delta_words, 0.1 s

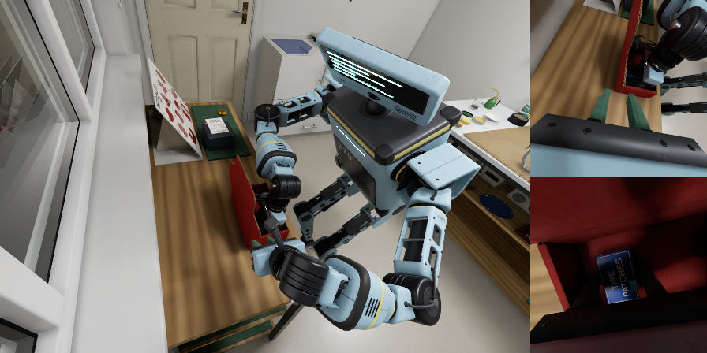R 103 717 462, -19 98 -6, -34 -1 94, 64. L 83 552 307, -24 70 67, 94 0 34, 30. Base. Camera 734, 11 71 70, 99 -16 0

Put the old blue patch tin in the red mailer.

R left 1 up 17 tipaway 0 open 1 L right 0
